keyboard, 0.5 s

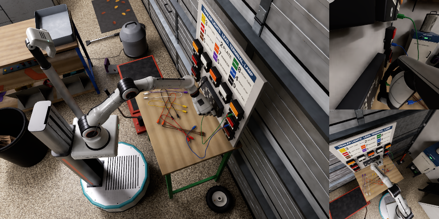R 256 1438 880, 44 88 15, 33 0 -94, 1, tips 26 50 154, 27 81 157, 9 64 89, -14 61 79, -31 60 72. Base. Camera 1564, -5 85 53, 100 5 0

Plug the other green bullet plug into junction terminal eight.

> a30 r23 s10 z10 thumb -1 -5 0 index -3 10 0 middle 0 -3 10 ring 0 -1 6 little 0 -2 5
